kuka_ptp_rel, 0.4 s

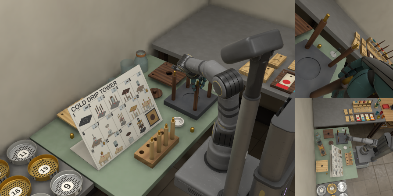R joints 70 -12 44 124 -31 59 90, 325 -209 170, 0 1 -100, -17 -99 -1, 26, tips 12 20 104, 20 59 105, 5 58 105. Torso joints 436. Base. Camera -352 1017 1237, 48 -61 -63, -79 -62 -1

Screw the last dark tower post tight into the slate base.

PTP_REL {A1 -23.98, A2 -5.72, A3 -34.72, A4 8.34, A5 21.60, A6 -21.20, A7 -64.50}
GRIP(25.9)
